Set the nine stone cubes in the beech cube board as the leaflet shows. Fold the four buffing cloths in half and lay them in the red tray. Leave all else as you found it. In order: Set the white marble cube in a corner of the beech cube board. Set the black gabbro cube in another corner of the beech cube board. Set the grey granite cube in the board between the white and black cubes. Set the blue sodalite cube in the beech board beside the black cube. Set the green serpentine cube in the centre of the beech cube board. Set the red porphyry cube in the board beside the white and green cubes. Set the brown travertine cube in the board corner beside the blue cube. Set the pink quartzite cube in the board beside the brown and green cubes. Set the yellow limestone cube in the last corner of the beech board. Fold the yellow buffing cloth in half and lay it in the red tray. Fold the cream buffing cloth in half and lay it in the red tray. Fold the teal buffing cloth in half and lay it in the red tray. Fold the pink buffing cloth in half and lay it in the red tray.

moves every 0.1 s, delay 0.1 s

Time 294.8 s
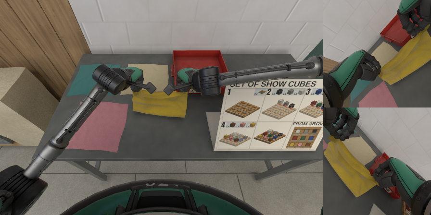C555 R518608350500599516474484595000t515549620i522554625m504554625r488550622l472552609e598529292 L477609350500599517475516405000t515455622i521444625m505446624r488449622l473447609e417591257 E500554

R500519479497500500500 L500519479497500500500
R500518480497500500500 L500519480497500500500
R501520479497500500500 L500520479
R500519479498500500500 L500519479498500500500
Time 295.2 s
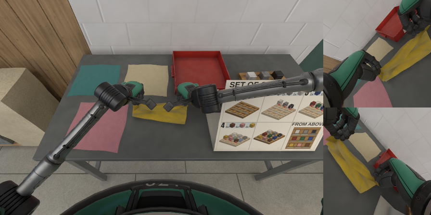C554 R518618341500599513474488596000t515549620i522554625m504554625r488550622l472552609e599533291 L477618340500599513475512404000t515455622i521444625m505446624r488449622l473447609e415593249 E500554

R500518479498500500500 L500518479497500500500
R500518479497500500500e499509499 L500519480497500500500
R500519479497500500500e498508500 L500519480497500500500
R500519479498500500500 L500519480
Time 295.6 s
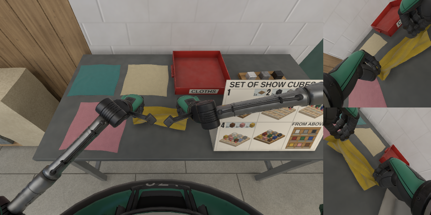C554 R518626331500600509474491596000t515549620i522554625m504554625r488550622l472552609e599538290 L477626331500600509475509404000t515455622i521444625m505446624r488449622l473447609e413593241 E500554

R500519479498500500500 L500519479498500500500
R500518479497500500500r500499500 L501518479497500500500
R500517480 L501518480497500500500
R500514484498500500500 L500515484
